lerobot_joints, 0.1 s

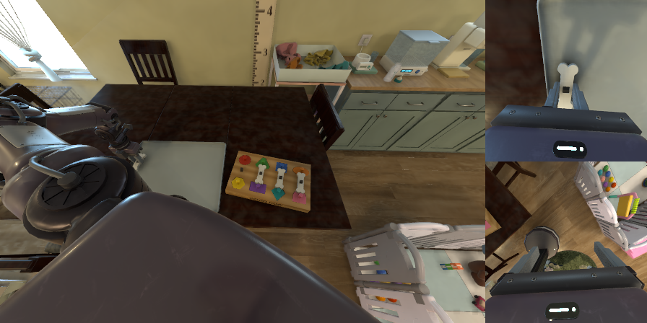R joints -15 131 9 107 -66 34 123, 430 -407 301, 0 0 -100, 0 -100 0, 110. L joints 85 98 -126 62 -53 19 -92, 194 722 23, 0 0 -100, 46 -89 0, 24. Torso joints 885. Base. Head 35 55. Camera 113 43 670, 47 33 -82, 57 -82 0
{"right_j1.pos": -15.5, "right_j2.pos": 130.9, "right_j3.pos": 8.7, "right_j4.pos": 107.0, "right_j5.pos": -66.4, "right_j6.pos": 33.9, "right_j7.pos": 123.3, "right_grip.pos": 100, "left_j1.pos": 85.3, "left_j2.pos": 98.0, "left_j3.pos": -126.1, "left_j4.pos": 62.1, "left_j5.pos": -53.0, "left_j6.pos": 18.6, "left_j7.pos": -92.3, "left_grip.pos": 21, "t1.pos": 884.6, "forward.pos": 0.0, "left.pos": 0.0, "turn_left.pos": 0.0, "pan.pos": 34.7, "tilt.pos": 55.0}

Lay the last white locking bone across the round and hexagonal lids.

{"right_j1.pos": -15.3, "right_j2.pos": 130.8, "right_j3.pos": 8.5, "right_j4.pos": 107.1, "right_j5.pos": -66.4, "right_j6.pos": 33.9, "right_j7.pos": 123.2, "right_grip.pos": 100, "left_j1.pos": 85.8, "left_j2.pos": 102.3, "left_j3.pos": -116.9, "left_j4.pos": 65.8, "left_j5.pos": -61.7, "left_j6.pos": 13.2, "left_j7.pos": -95.7, "left_grip.pos": 17, "t1.pos": 884.6, "forward.pos": 0.0, "left.pos": -0.1, "turn_left.pos": 0.0, "pan.pos": 34.6, "tilt.pos": 55.0}
